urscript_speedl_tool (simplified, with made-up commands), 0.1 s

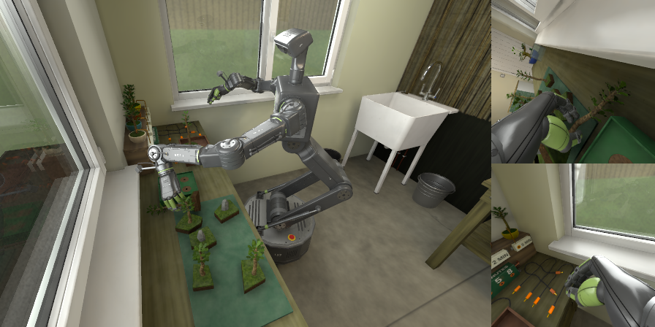R -205 491 1354, -52 80 -29, -49 0 87, 0, tips 16 43 124, 24 53 125, 6 50 125, -10 41 61, -21 40 55. L -252 664 639, 34 94 8, -14 -4 99, 20, tips 15 -30 124, 24 -65 125, 6 -65 125, -10 -40 66, -21 -39 60. Base. Camera 707, 2 58 82, 100 -3 0

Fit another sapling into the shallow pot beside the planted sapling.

right: speedl(in_tool([0.000, 0.000, 0.000, 0.00, 0.00, 0.00]), a=5)
right: rq_move(255)
right: set_thumb([0.000, 0.000, 0.000])
right: set_index([0.000, 0.000, 0.000])
right: set_middle([0.000, 0.000, 0.000])
right: set_ring([0.000, 0.000, 0.000])
right: set_little([0.000, 0.000, 0.000])
left: speedl(in_tool([0.000, 0.000, 0.000, 0.00, 0.00, 0.00]), a=5)
left: rq_move(218)
left: set_thumb([0.001, -0.017, 0.000])
left: set_index([0.000, 0.014, 0.000])
left: set_middle([0.000, 0.016, 0.000])
left: set_ring([0.000, 0.000, 0.000])
left: set_little([0.000, 0.000, 0.000])
set_base([0.000, 0.000, 0.00])
